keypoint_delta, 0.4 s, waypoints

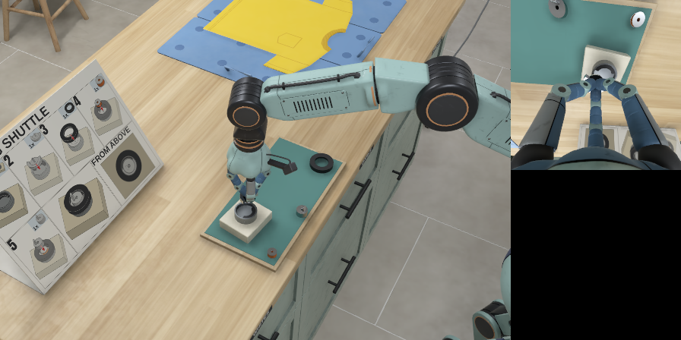R -12 1027 880, 0 100 0, -82 0 -58, 0, tips 0 -8 146, 5 3 146, -7 4 146. Base. Camera 1126, 0 74 68, 100 0 0

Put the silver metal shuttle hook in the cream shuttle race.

R492515486494499506504499496t500508496i490495494m510494494
